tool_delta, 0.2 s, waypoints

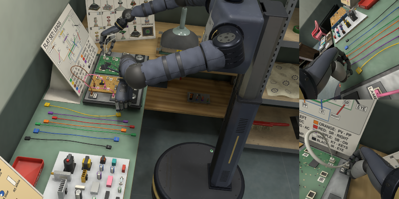R -167 1076 1666, -5 92 -39, -100 -1 9, 12, tips 15 28 124, 16 66 125, 7 44 74, -10 40 66, -21 39 59. L -61 1085 1177, 0 100 0, 9 0 100, 0, tips 17 -40 106, 19 -50 108, 7 -45 63, -10 -43 56, -22 -42 51. Base. Camera 1899, 5 65 76, 100 -7 0

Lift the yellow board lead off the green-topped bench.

R500500500500500500499t500500500i500500500m500500500r500500500l500500501 L502500500500500505501t501494497i501506497m500500500r500500500l500500500 B500500500
